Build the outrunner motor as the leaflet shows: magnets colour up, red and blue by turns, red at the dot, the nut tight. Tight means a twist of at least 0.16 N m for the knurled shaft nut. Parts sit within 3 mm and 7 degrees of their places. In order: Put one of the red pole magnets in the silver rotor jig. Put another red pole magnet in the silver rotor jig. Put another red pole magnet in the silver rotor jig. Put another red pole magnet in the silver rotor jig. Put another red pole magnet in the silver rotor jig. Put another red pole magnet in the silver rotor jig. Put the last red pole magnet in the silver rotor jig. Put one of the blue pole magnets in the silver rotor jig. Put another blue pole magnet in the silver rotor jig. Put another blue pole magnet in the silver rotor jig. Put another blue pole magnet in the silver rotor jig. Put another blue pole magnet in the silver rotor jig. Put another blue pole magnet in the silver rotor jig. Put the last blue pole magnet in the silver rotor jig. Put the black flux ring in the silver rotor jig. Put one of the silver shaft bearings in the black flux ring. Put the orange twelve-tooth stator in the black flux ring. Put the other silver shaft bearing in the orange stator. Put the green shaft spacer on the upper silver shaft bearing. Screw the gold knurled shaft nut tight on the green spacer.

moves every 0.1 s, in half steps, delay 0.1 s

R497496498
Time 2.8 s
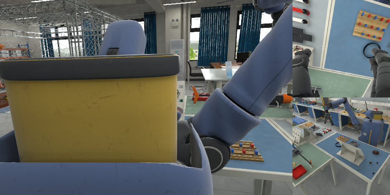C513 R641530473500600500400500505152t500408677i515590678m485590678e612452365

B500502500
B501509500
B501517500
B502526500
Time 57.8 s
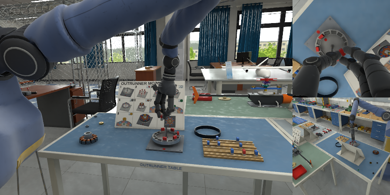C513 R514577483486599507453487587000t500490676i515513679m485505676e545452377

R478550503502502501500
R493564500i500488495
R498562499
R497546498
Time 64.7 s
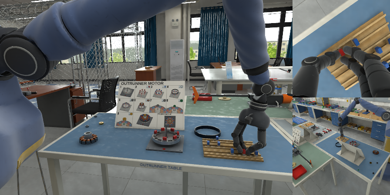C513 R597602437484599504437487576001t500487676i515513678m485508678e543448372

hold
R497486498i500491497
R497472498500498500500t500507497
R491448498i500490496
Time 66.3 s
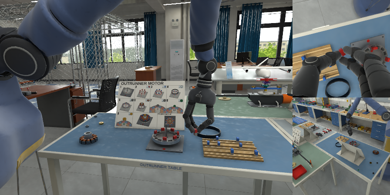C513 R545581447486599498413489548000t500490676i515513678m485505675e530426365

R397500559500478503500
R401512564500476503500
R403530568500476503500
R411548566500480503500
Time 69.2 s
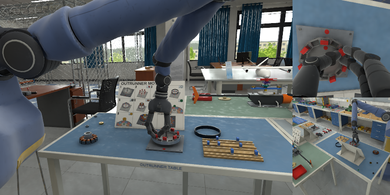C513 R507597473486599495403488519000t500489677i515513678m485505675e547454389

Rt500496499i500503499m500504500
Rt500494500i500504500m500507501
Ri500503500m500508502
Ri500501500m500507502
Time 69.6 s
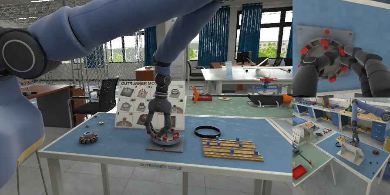C513 R507597473486599495403488519006t500484676i515517678m485509675e546454389

R498494499m500505502
R498484499
R500466497501502498500
R505442494m500501500
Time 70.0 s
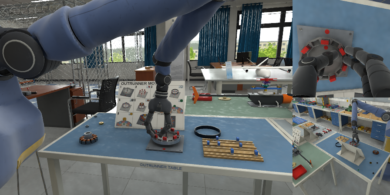C513 R507596473486599495403488519013t500481677i515518678m485516678e546453389

R519430487506506499500
R545444476513512499500
R564464467518516499500
R583482462524522498500
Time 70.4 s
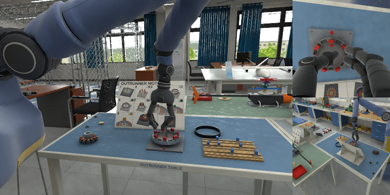C513 R510586471487599499403488522014t500481677i515518678m485517678e540439380

R598492461528526499500
R609496463530528500500
R611498470532528501500
R612500483533528502500
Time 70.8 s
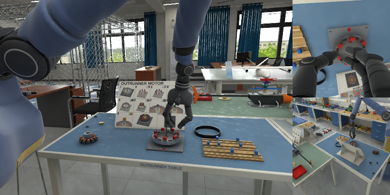C513 R532582464490597521409483537014t500481677i515518678m485517678e531430359

R612500496533528502500
R614500507534528505500
R613502519532526506500
R610512526532526506500
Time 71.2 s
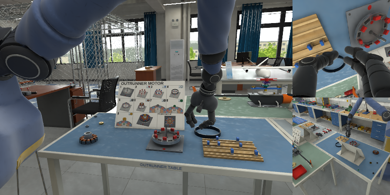C513 R557583463494589545419469550014t500481677i515518678m485517678e528436344

R601528532531524505500
R576546528524518505500
R547556520515512503500
R522546511509506502500
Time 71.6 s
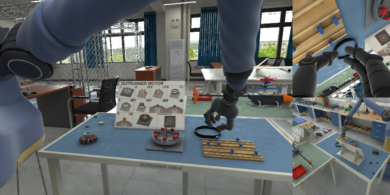C513 R578588468497578563429454554014t500481677i515518678m485517678e533450340

R504528505
R498510503
hold
R497498500
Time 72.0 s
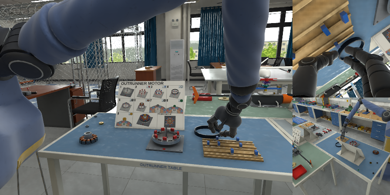C513 R581595470498576566431451554014t500481677i515518678m485517678e536456342

hold
hold
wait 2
R499496502
hold
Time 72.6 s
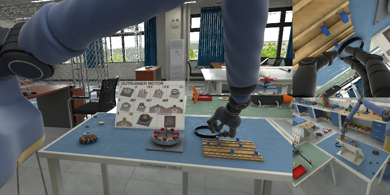C513 R581596470498576566431452554014t500481677i515518678m485517678e536456342

hold
hold
R497504498
R498512496
R498520499
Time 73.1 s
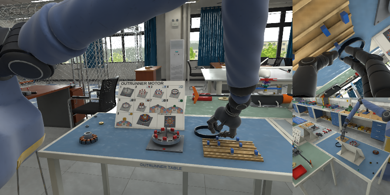C513 R581597470498576565431452554014t500481677i515518678m485517678e536457343

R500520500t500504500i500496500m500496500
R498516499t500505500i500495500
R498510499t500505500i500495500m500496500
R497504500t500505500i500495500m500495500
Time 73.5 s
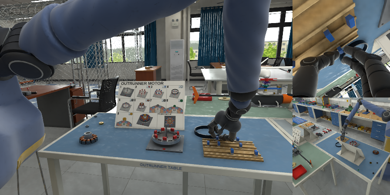C513 R581601470498576565431452554007t500485677i515514678m485514678e538459344

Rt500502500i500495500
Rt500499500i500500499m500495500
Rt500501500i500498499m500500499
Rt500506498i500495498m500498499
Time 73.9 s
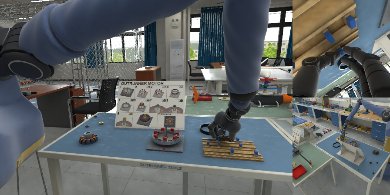C513 R581601470498576566431452554002t500486677i515513679m485509678e538459345

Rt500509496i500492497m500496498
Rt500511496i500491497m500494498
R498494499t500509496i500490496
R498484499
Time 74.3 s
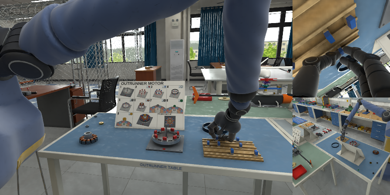C513 R581602470498576565431452554000t500490676i515513679m485505676e538459345

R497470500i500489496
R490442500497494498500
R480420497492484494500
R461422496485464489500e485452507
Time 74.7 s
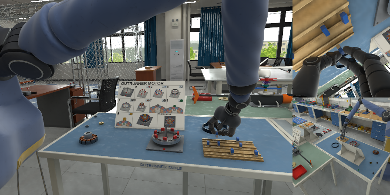C513 R581596470498576565430453553000t500490676i515513679m485505676e536456343

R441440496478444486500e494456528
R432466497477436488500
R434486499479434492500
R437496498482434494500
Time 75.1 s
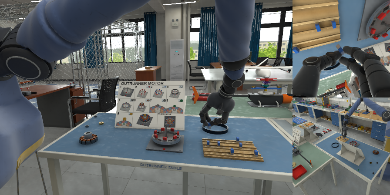C513 R568583469483586549409467526000t500490676i515513679m485505676e533444347

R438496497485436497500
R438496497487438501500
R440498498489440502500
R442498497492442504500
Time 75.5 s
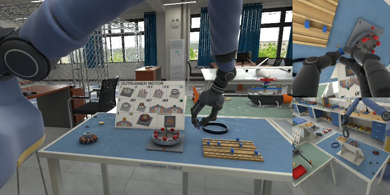C513 R555583468467590528406470486000t500490676i515513679m485505676e535436362

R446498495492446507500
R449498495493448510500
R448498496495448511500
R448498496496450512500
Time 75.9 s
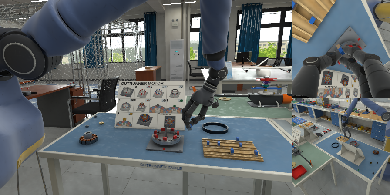C513 R545583467457590511417466456000t500490676i515513679m485505676e536433378

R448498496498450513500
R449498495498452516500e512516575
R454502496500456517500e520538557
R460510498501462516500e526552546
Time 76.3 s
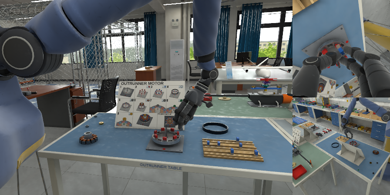C513 R534583466449585492442458430000t500490676i515513679m485505676e537432394

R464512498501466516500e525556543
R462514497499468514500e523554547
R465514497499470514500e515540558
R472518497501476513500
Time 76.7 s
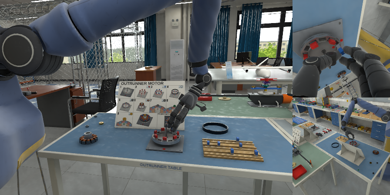C513 R525587465443579476470453417000t500490676i515513679m485505676e542442401

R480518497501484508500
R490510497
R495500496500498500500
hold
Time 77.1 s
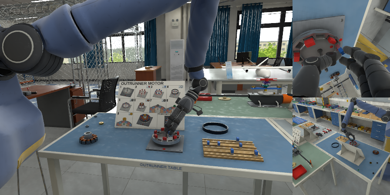C513 R522590465442576471481452414000t500490676i515513679m485505676e543445409

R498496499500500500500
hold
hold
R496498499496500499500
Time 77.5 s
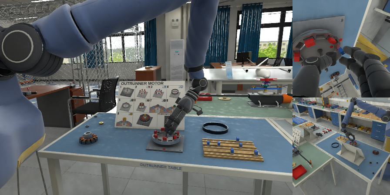C513 R522590465442576471481452414000t500490676i515513679m485505676e543445409

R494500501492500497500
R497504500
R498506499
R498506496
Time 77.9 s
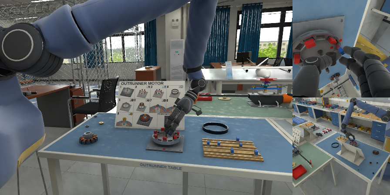C513 R522591466442575468480449416000t500490676i515513679m485505676e543446413

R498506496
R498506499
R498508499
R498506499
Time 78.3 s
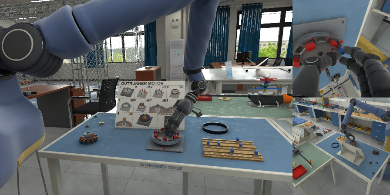C513 R522593466442575468481449416000t500490676i515513679m485505676e543447413

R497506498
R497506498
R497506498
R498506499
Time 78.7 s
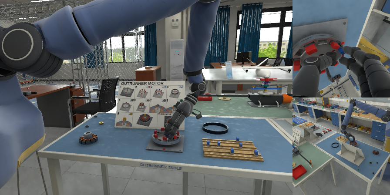C513 R521595466442575468481449416000t500490676i515513679m485505676e544449413

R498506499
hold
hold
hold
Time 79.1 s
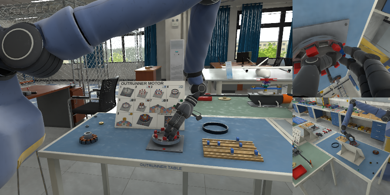C513 R522597466442575468480449416000t500490676i515513679m485505676e544450414

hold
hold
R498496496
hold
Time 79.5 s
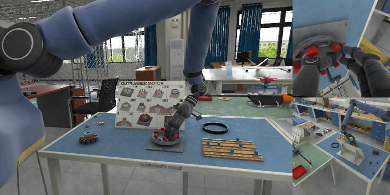C513 R521597466442575468480449416000t500490676i515513679m485505676e544450414

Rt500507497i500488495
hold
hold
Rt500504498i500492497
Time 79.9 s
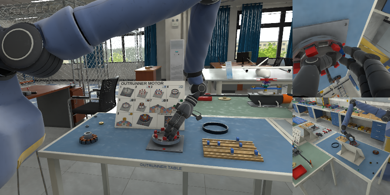C513 R521597465442575468480449416000t500490676i515513678m485505676e544450413

R497494498t500501500i500498500m500499500
Rt500499500i500501500m500501500
Rt500498500i500503500m500503500
Rt500497499i500504499m500505500
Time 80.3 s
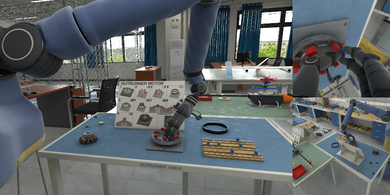C513 R521596465442575468480450416000t500488676i515514679m485505676e544450413

Rt500495500i500505500m500508501
Rt500494500m500508501
Ri500501500m500507502
R500490497m500505501
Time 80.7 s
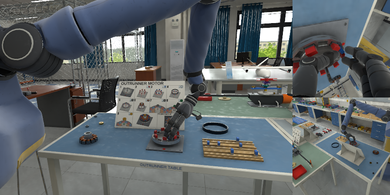C513 R521596465442575468480449416011t500483676i515519679m485513677e544450413

R500478497i500499499m500503501
R501462496500504497500m500502501
R508446493499508494500
R518450489500518490500e488462462
